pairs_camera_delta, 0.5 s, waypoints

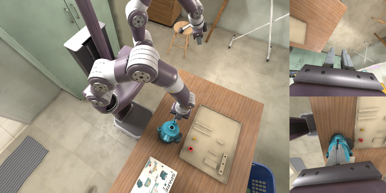R 188 116 756, 4 44 90, 92 34 -21, 5. L 343 -349 815, 46 32 83, 13 -95 29, 24. Base. Camera 1004, -3 -45 -89

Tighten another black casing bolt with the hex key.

R: position x=+1 y=+2 z=+1 rotation rx=+2.0 ry=+27.4 rz=+55.5 grip=-5 | L: position x=+0 y=+0 z=+0 | base forward=+0 left=+0 turn_left=+0.0
